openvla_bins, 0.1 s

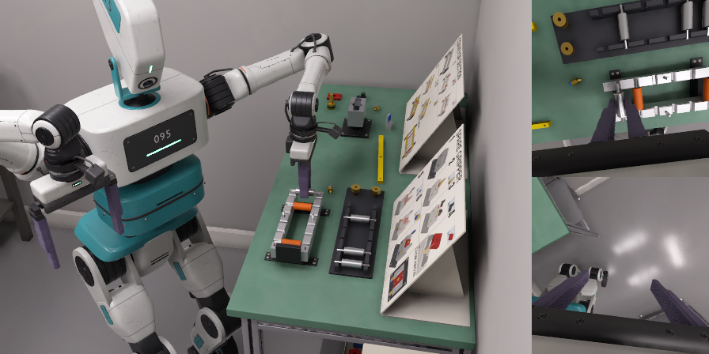R -342 127 1271, 5 82 57, -74 41 -53, 128. L 104 36 1760, 5 82 57, -22 56 -80, 18. Base. Camera 1956, -5 -82 -57

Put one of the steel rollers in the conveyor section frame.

128 128 128 128 128 128 255 128 132 130 128 128 128 0 128 128 128
